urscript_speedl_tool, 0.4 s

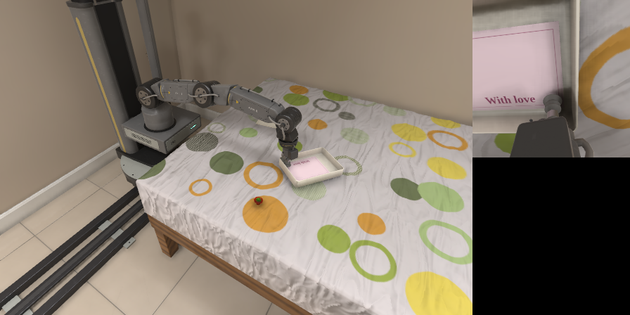R 201 665 737, 11 99 -7, -89 7 -45, 40. Base. Camera 674, 0 65 76, 100 0 0

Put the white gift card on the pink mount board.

speedl(in_tool([0.003, 0.001, -0.008, 0.00, 0.00, 0.00]), a=5)
rq_move(0)
set_base([0.000, 0.000, 0.000])
